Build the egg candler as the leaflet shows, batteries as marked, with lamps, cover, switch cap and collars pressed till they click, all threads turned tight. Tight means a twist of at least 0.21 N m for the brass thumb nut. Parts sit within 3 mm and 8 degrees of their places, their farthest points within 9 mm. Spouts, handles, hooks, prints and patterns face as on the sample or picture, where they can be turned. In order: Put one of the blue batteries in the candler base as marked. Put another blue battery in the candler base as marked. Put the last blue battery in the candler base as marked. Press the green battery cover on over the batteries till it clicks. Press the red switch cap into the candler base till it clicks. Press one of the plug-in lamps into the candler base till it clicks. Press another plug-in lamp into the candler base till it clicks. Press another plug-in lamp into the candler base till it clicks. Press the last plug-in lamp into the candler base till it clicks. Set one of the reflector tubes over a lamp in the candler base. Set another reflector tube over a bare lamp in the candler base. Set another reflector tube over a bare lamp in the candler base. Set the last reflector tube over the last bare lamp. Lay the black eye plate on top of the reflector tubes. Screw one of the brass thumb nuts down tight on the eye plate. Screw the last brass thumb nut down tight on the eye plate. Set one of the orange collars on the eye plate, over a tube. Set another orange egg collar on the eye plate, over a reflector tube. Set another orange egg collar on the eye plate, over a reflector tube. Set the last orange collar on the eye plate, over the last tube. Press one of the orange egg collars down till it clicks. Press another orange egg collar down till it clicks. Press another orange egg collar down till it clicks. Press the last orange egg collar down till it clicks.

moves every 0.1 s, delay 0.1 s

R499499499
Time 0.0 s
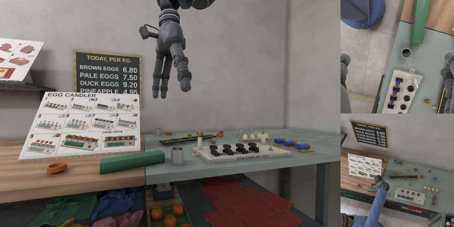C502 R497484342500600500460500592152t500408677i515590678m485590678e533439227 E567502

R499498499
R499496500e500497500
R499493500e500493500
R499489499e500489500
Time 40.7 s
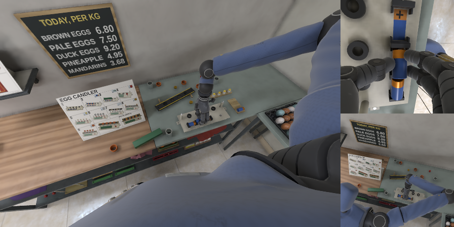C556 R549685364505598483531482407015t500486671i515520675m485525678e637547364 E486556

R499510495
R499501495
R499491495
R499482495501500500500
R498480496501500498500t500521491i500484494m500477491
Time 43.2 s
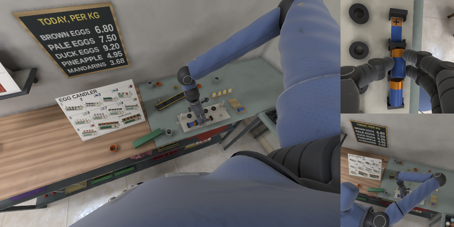C556 R548683362534594494529483406011t500485673i515514676m485524679e604541380 E486556

R499516499t500521490i500484493m500474489e498512501
R499521499e496513502
R499525498
R499525498
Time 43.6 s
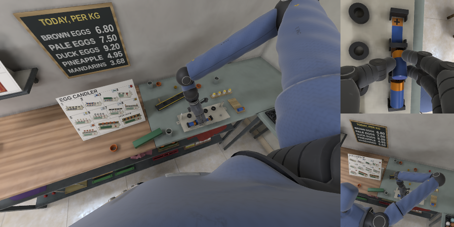C556 R548686363536593493529482406012t500487672i515517674m485525678e602543383 E486556

hold
R499516497t500517493m500471490
R499516497
R499515497
R499508497501501501500
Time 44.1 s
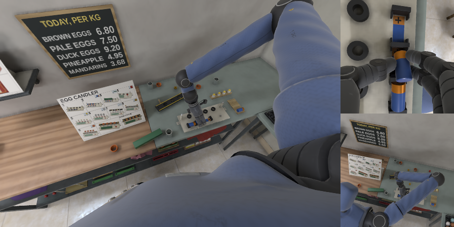C556 R548688363536593493529482406014t500488671i515522676m485526679e602544383 E486556

R499501497500501500500t500513495i500482495m500478493
R500500496t500505498i500494499m500492498
R500500495t500500499i500502500m500501500
R501499495500500504500t500499499i500503500m500503500
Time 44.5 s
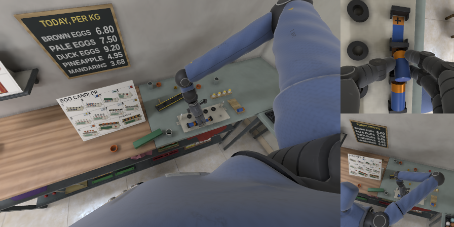C556 R548687362536593492529481406015t500486672i515521677m485526679e602544381 E486556

R501499496498500508500t500498499i500504500m500504499
R502498497496501512500t500498500i500504500m500503499
R502498498494502515500t500498500m500502499
R502497499494501517500
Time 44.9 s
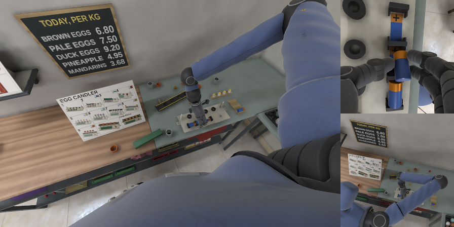C556 R548687361525596488531480407022t500484671i515526677m485530679e618544374 E486556

R501497500494501518500i500498500e565510461
R501497500495501518500t500494502i500499500m500499500e563518457
R501497500495501518500t500492503i500500501
R501497500494501518500
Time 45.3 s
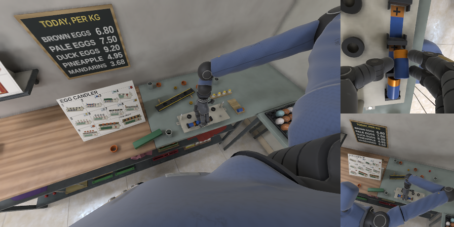C556 R548686361500598480534481408025t500481672i515526677m485531678e642548358 E486556

R501496500494501517500t500495502i500501501m500499500
R501498499495501517500t500496502i500501501m500499500
R502498500495501518500t500496502
R502498500495501518500t500496501i500501500m500499500
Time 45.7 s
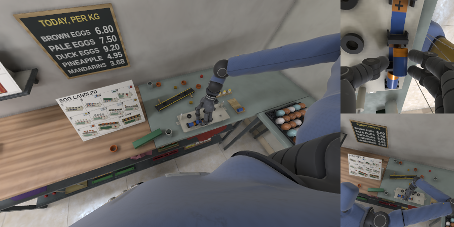C556 R548685361477593472538482409032t500474675i515527678m485530678e656552344 E486556

R502498500495502517500t500497501
R501498499496501514500
R501499499498501510500
R499499498499501505500
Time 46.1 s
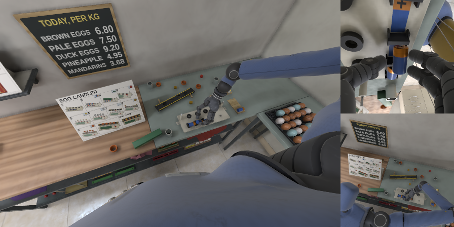C556 R549684362457584467541485410036t500470677i515528678m485529678e663555335 E486556

R499499499
hold
hold
hold
hold
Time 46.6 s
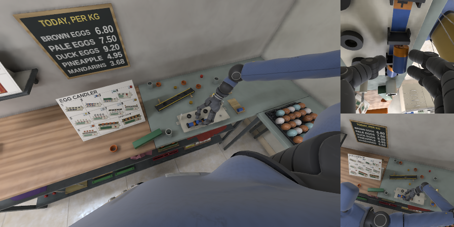C556 R549684362454583467540486410036t500470677i515528678m485529678e664555335 E486556

hold
R500499498
hold
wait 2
R501500497501500497500e498498503
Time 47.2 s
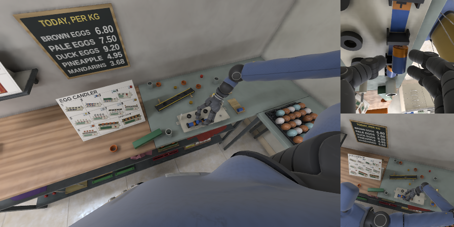C556 R549684361454583467540486410036t500470677i515528678m485529678e664555334 E486556

R502501496502500495500t500504500i500496500m500495500e497497505
R501500497502500496500t500511500i500489500m500489500e498497503
R500500498t500507498i500495499m500494498
Rt500502500i500498500m500497500
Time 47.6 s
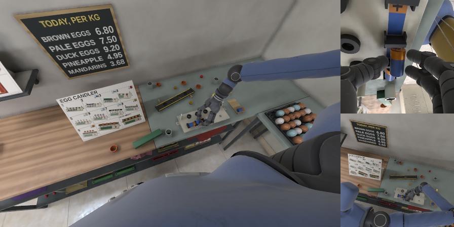C556 R550686361458585469540486409022t500477677i515522678m485522678e664554335 E486556

Rt500503499i500498499m500497499
Rt500514495i500489497m500489497
Rt500524490i500481494m500481493
Rt500528487i500478492m500478491
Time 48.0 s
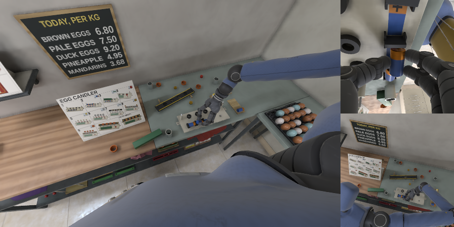C556 R550686361458585469540486409019t500479676i515520677m485520678e663554335 E486556

hold
Rt500526488
R499498499m500478491
R499492499
R499487499500500499500
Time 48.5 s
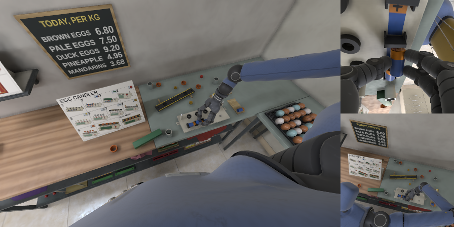C556 R550685361458585469540486409018t500480675i515520677m485520678e664554335 E486556

R499489499501500496500
R499494499503500492500
R497496500504499488500
R496496500505499484500
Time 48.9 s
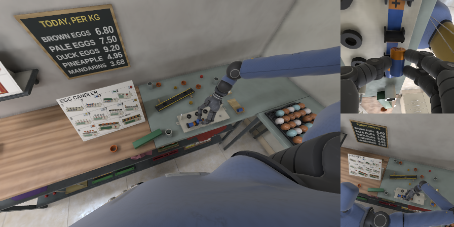C556 R550682361467590472538485409018t500480675i515520677m485520678e661552339 E486556

R496496500505500483500
R496496500506500483500
R496496500506500483500
R496497500506499483500
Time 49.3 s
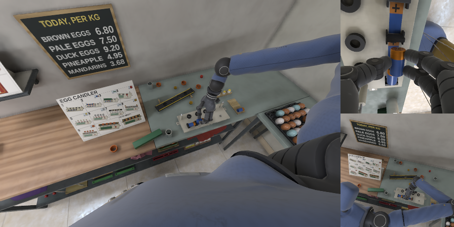C556 R549681362490597479534484407018t500480675i515520677m485520678e650549351 E486556

R497498500505499486500
R498498499503500490500e474490522
R499498498502500495500
R499497499501500498500
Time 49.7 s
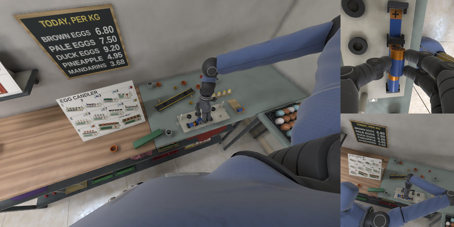C556 R549681362504599484532484407018t500480675i515520677m485520678e639546360 E486556

hold
hold
R499501499
R500504499
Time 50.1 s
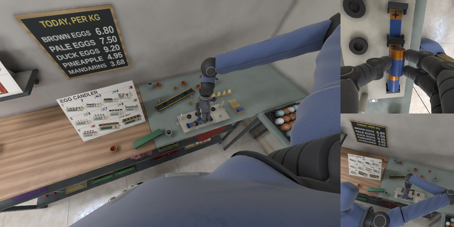C556 R549681362505599484532484407018t500480675i515520677m485520678e639546361 E486556

R500505499
R499506499
R498506499
R498506499
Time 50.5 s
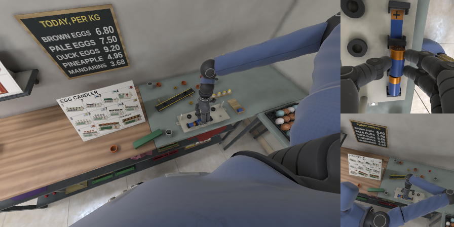C556 R549685362505599484532483407018t500480675i515520677m485520678e638548361 E486556

R499508498
R499511498
R500512499
R500513499
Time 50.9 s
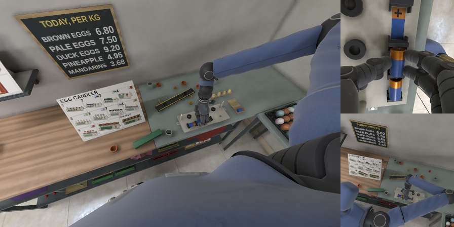C556 R549688362505599484532483407018t500480675i515520677m485520677e637550362 E486556

R500511499
hold
R500511499501500500500
hold
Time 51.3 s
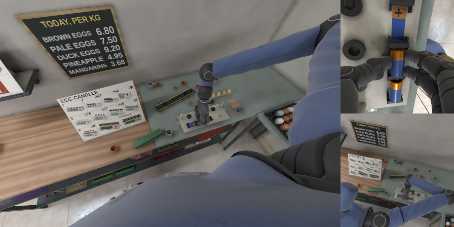C556 R549688363505598483532483407017t500481675i515521677m485520676e637551363 E486556

R500510499t500519492i500484495m500484495
R500505499t500507498i500494499m500494499
R500500499t500499500i500500501m500500501
R500499498t500498500i500501500m500501500
R500499498t500496500i500502500m500502500
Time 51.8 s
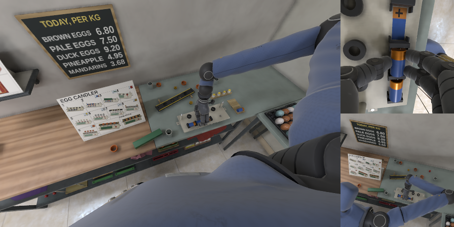C556 R549688362505599483532483407020t500479675i515522678m485522678e637550362 E486556

Rt500496500i500503499m500503499
R500496499t500493501i500505500m500505500
R503487500m500505500
R509479502m500503501
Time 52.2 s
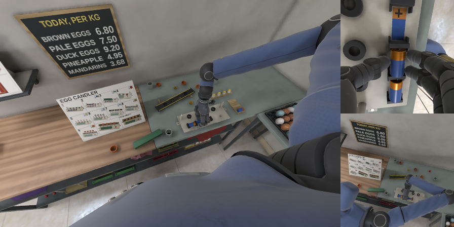C556 R549688362505599484532483407028t500475676i515525677m485525677e638550362 E486556

R523475507e524484480
R537476511m500502500e531484472
R548480515i500500501m500499500
R551485516
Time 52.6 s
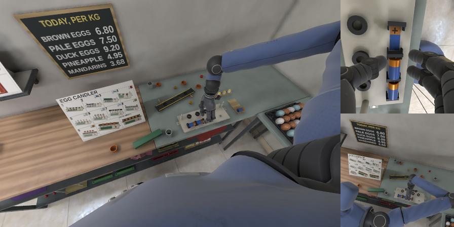C556 R561677366504599485532484407034t500471676i515528678m485529678e651543350 E486556

R551490517i500499500
R551493518e527499468
R552494517e523498470
R552495517
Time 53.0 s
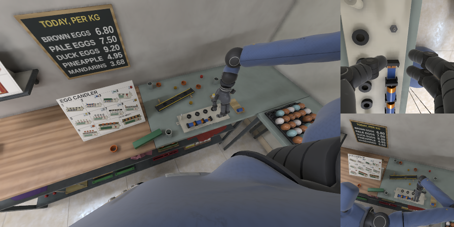C556 R580674373504599484532484407034t500471676i515527678m485527678e661543338 E486556

R552496517
R553497517
R552498517
R552500517500500498500e510502484
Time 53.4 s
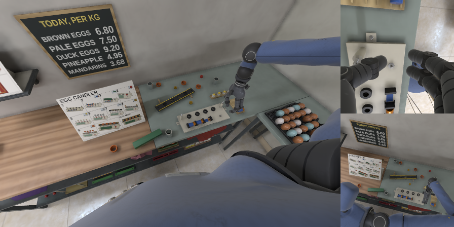C556 R605673381504599484532484407034t500471676i515527678m485527678e672545323 E486556

R550506517e506502490
R544511515e505503493
R532516510
R518517505
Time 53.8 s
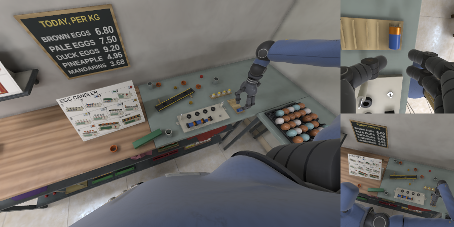C556 R626677388505599483532483407034t500471676i515527678m485527678e674546319 E486556

R506511501
hold
R499498499
hold
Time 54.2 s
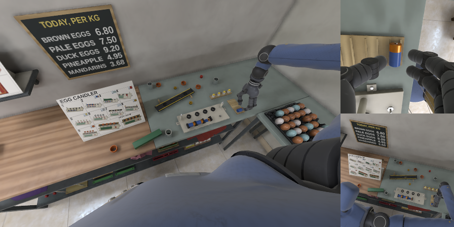C556 R629681389505599484532483407033t500471676i515527678m485527678e674547320 E486556

hold
hold
hold
R498498499
hold
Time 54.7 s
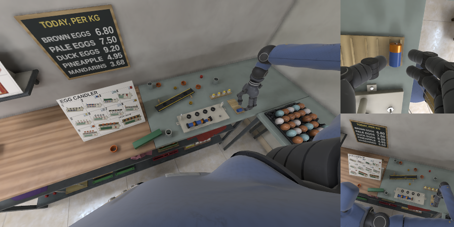C556 R629681389505599484532483407033t500471676i515527678m485527678e674547320 E486556

hold
hold
R500507498e501510500
R501516498e499512503
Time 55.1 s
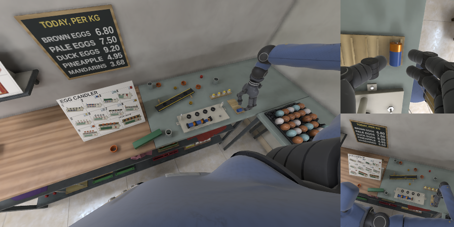C556 R629681390505599484532483407034t500471676i515527678m485527678e674547320 E486556

R501519497e496508506
R500515499t500503500i500496500m500497500
R499510499t500510500i500495500m500490500
R499504498
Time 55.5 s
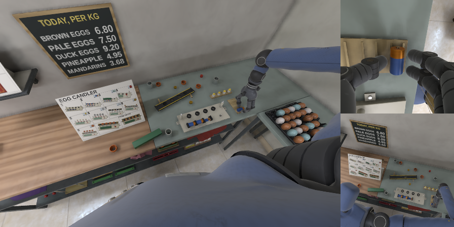C556 R629688389506598484532483407031t500473676i515526678m485526678e673548322 E486556

R499501498t500504500i500495500m500496500
Rt500499500i500495500m500502500
Rt500505499i500497499m500496499
Rt500517494i500490496m500487496
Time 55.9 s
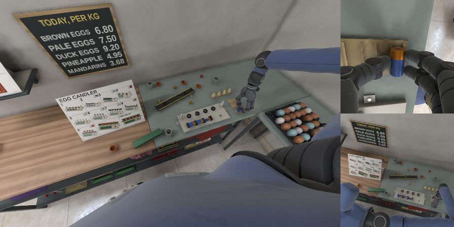C556 R629688389506599484532483407022t500478677i515522678m485522678e673549322 E486556

Rt500526488i500482493m500479492
Rt500528486i500479491m500477490
R499497499t500527487m500476491
R498488499i500478491
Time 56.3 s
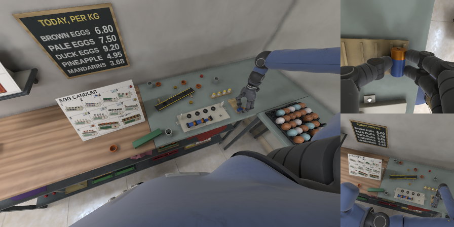C556 R629689389506599484532483407018t500481676i515522678m485521678e672549322 E486556

R495477497
R482470493
R468469488
R456475485
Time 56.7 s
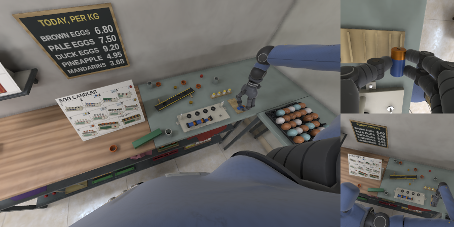C556 R622678387505599485532484407018t500481676i515521678m485521678e674547320 E486556

R450483483e491493515
R447489483e487493521
R447493483e485495523
R446496481e485497524
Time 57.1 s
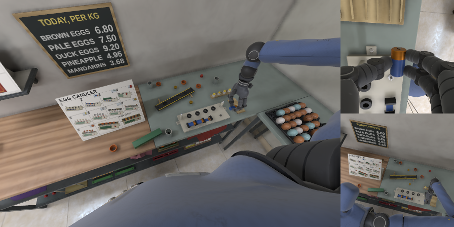C556 R601673380506599485532483407018t500481676i515521678m485521678e669544327 E486556

R447498481e482499526
R447500481e480499528
R447501482500500501500e477499529
R448504482e474502530
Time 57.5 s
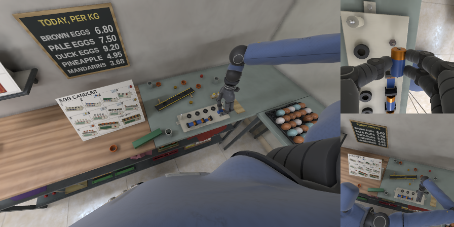C556 R579673373506599485532484407018t500481676i515521678m485521678e660543340 E486556

R451507483e473503530
R464510487
R478511491
R491508496
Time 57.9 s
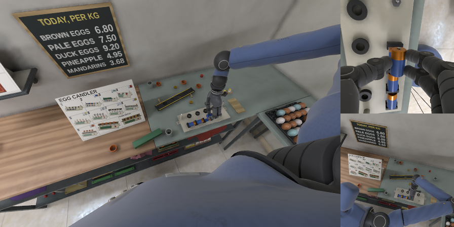C556 R564677367506599484532483407018t500481676i515521678m485521678e650544351 E486556

R497502498
hold
hold
R499502500
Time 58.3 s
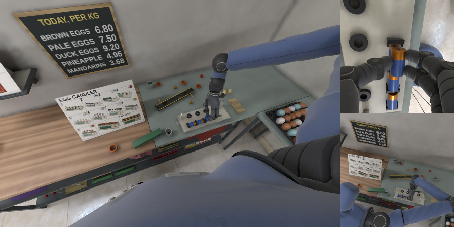C556 R563678367505599484532484407018t500481676i515521678m485521678e650545351 E486556

R499506500
R500508500
R500507499
R499506498
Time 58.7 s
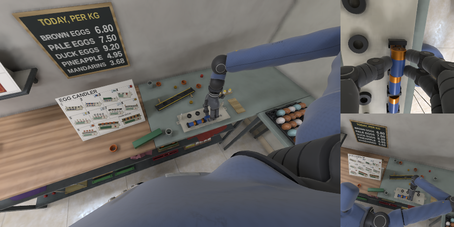C556 R563681367505599484532483407018t500481676i515521678m485521678e649546352 E486556

R498506498
R498508499
R499510499
R500512499
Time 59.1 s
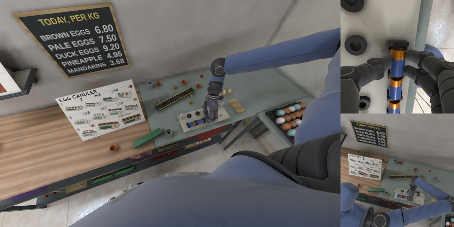C556 R563685367505599484532483407018t500481676i515522678m485521678e648549353 E486556

R500513499
R500512499
hold
hold
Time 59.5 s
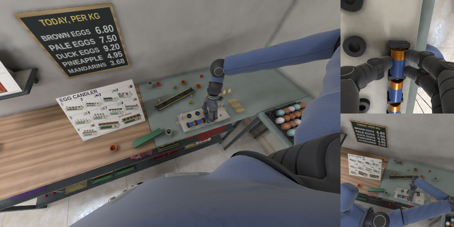C556 R563687368505598483533482407018t500481675i515522677m485521677e648550354 E486556

R500505499t500514495i500489497m500488497e501501500
R500500498t500499500i500499500m500499500e503499499
R500499498t500498500i500501500m500501500e503499497
R500498498t500497500i500502500m500502500
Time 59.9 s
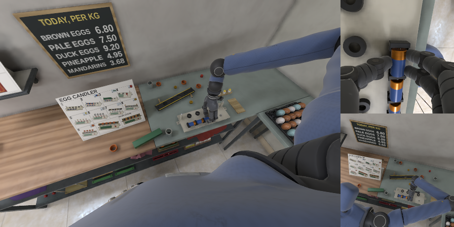C556 R563687367505598483532482407021t500480676i515523678m485523677e648549353 E486556

Rt500497500i500503500m500503500
R499495498t500493500i500505500m500505500
R497486498t500493500m500505500
R493476496501499500500i500502500m500502500
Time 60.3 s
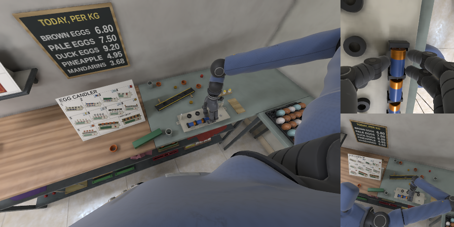C556 R563685367505599484532483407029t500475676i515527678m485527677e648549353 E486556

R482470488502499500500
R470470479503498501500t500494500i500505500m500504500
R459476473504497501500t500490501i500509500m500509501e483491516
R453485470504497502500e472495523
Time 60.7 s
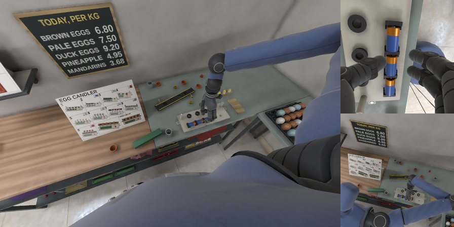C556 R551673360504599489535488407042t500467676i515532678m485531678e644543356 E486556

R450494468504497502500e465501528
R451498468504497502500e459504530
R451500470503497502500e453506531
R449499473503497502500e448508531
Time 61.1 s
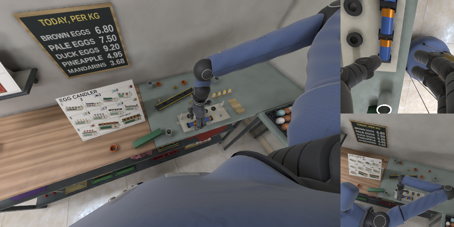C556 R531672347502600495539495408053t500461677i515537678m485537678e625544370 E486556

R446500474503497502500e439508532
R446500477503496502500e436506529
R444499481502496501500
R444500483501497501500
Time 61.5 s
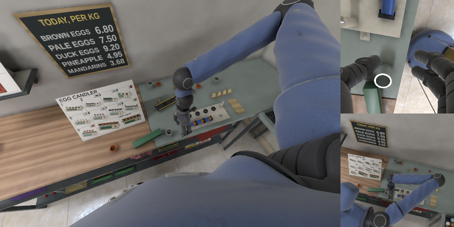C556 R511672339501600499543499410053t500461677i515537678m485537678e603545381 E486556

R444499487501497501500
R444501489501497501500e437505513
R443501491500497501500e440503509
R442502492500497501500e442505506
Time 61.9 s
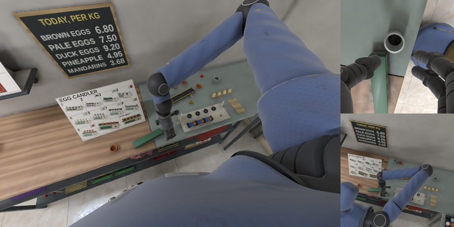C556 R484673333500600500548500412053t500461677i515537678m485537678e566548390 E486556

R444506493500497501500e445506503
R448509494500497501500e441492499
R462513495e456493498
R477513496500499501500
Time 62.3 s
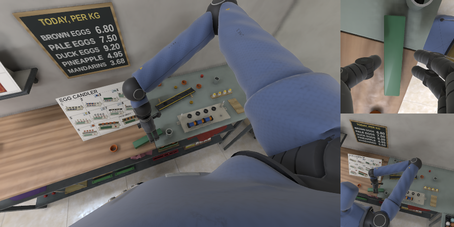C556 R464677331500600500551500414053t500461677i515537678m485537678e541547390 E486556

R491509498
hold
hold
hold
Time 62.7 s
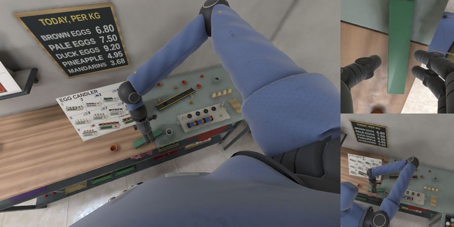C556 R461679331499600500551500414053t500461677i515537678m485537678e540549390 E486556

hold
hold
hold
R500499498
